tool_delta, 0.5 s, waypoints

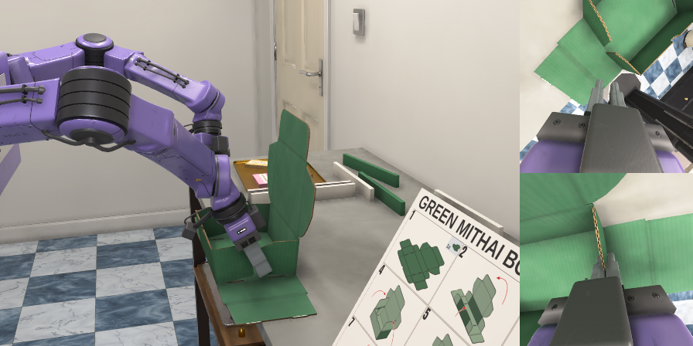R -10 512 1137, 41 91 10, 22 0 -98, 6. L -124 440 1425, 6 91 -40, -62 -28 -73, 15. Base. Camera 539, -1 27 96, 100 3 0

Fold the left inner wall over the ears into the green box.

R498501506500500500494 L397452518481534418485 B500500500
